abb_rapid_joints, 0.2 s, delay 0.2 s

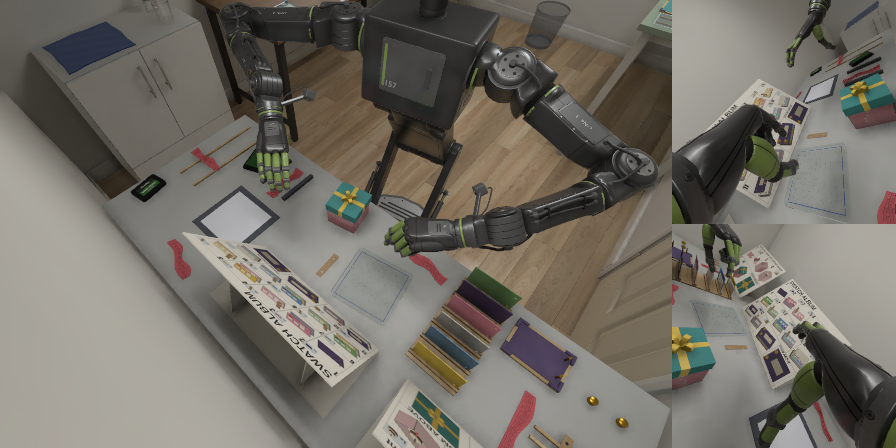R joints 83 71 -89 130 58 -34 33, 447 -155 189, 26 22 -94, 71 61 34, 96, tips 15 -36 106, 21 130 107, 4 131 108, -12 131 104, -31 125 83. L joints 57 69 -62 109 119 -38 -48, 464 183 170, 20 -38 -90, -39 82 -43, 26, tips 15 -18 124, 15 -75 126, 6 -44 74, -10 -40 66, -21 -39 59. Torso joints 448. Base. Camera 848 280 838, -45 -31 -84, -54 84 -3
T_ROB_R: MoveAbsJ [83.5,71.2,-89.1,129.7,57.8,-34.4,32.7], vmax, fine, tool0;
T_ROB_R: g_MoveTo 96.0;
T_ROB_R: Set_thumb [15.0,-36.4,106.4];
T_ROB_R: Set_index [20.9,129.9,106.6];
T_ROB_R: Set_middle [4.1,130.5,108.2];
T_ROB_R: Set_ring [-12.4,130.7,104.3];
T_ROB_R: Set_little [-30.7,124.9,83.2];
T_ROB_L: MoveAbsJ [56.6,69.4,-61.7,109.4,118.8,-38.0,-48.0], vmax, fine, tool0;
T_ROB_L: g_MoveTo 26.1;
T_ROB_L: Set_thumb [15.0,-18.3,124.4];
T_ROB_L: Set_index [15.5,-75.1,125.7];
T_ROB_L: Set_middle [6.4,-43.7,74.2];
T_ROB_L: Set_ring [-9.8,-40.0,66.2];
T_ROB_L: Set_little [-21.3,-39.0,59.5];
Set_torso [448.0];
Set_base [0.0,0.0,0.0];

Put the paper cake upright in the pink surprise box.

Stop;
